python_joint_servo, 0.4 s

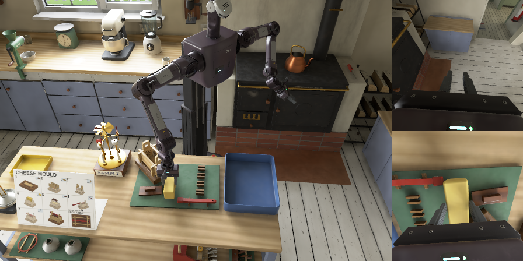R joints -7 94 -38 87 -44 6 -47, 311 -581 110, 0 0 -100, -70 -71 0, 55. L joints 21 88 -78 122 19 -63 -73, 411 445 179, 57 50 -65, 65 -76 -1, 26. Torso joints 888. Base. Camera 1194 -1201 1409, -55 51 -66, 70 72 -2
right.servo_j([-0.119, 1.638, -0.659, 1.521, -0.776, 0.099, -0.815])
right.gripper.move(0.055)
left.servo_j([0.358, 1.537, -1.357, 2.126, 0.325, -1.091, -1.282])
left.gripper.move(0.026)
torso.move(0.888)
base.move(0.000, 0.000, 0.000)

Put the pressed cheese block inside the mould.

right.servo_j([0.022, 2.067, -0.944, 1.860, -0.551, 0.244, -0.807])
right.gripper.move(0.045)
left.servo_j([0.358, 1.537, -1.358, 2.126, 0.328, -1.091, -1.284])
